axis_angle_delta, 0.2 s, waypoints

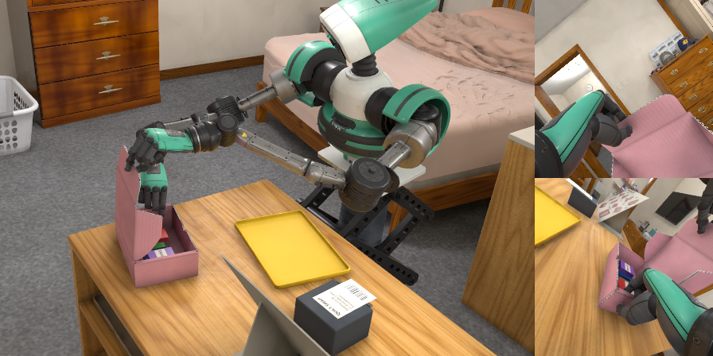R 648 -65 861, 13 25 -96, 38 88 28, 0, tips 14 36 124, 17 55 124, 6 48 63, -10 43 56, -22 42 51. L 758 34 1077, 68 -13 -72, -71 13 -69, 0, tips 16 -36 124, 17 -51 125, 6 -44 66, -10 -40 59, -21 -40 54. Base. Camera 1216 1120 1717, -53 -69 -49, -82 57 7

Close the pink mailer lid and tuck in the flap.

right position: -0.2 0.0 -2.8; rotation: -0.16 0.98 0.12 1.9; thumb: 0.3 1.5 -0.6; index: 0.1 -1.3 -0.5; middle: 0.0 -0.3 0.1; ring: 0.0 0.0 0.0; little: 0.1 -0.1 0.1
left position: -0.4 0.3 -1.0; rotation: -0.20 -0.98 0.00 8.7; thumb: 0.1 -1.4 -0.5; index: 0.2 1.2 -0.5; middle: 0.0 0.0 -0.2; ring: 0.0 0.0 0.0; little: 0.0 -0.1 -0.1
base: 0.0 0.0 0.0
